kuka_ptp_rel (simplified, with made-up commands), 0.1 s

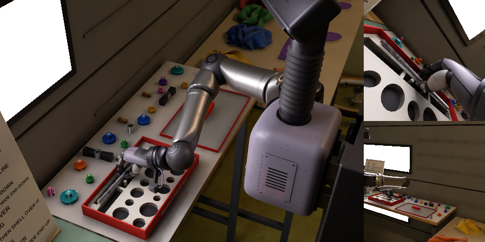R joints 83 27 69 125 11 93 -69, 460 26 33, 42 1 -91, 91 -3 42, 6, tips 13 30 105, 20 48 106, 5 49 105, -9 36 49. Torso joints 810. Base. Camera -87 762 914, 36 -70 -61, -89 -46 0

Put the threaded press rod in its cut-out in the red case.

PTP_REL {A1 -0.11, A2 -0.09, A3 -0.16, A4 -0.13, A5 -0.16, A6 -0.03, A7 0.13}
GRIP(0.0)
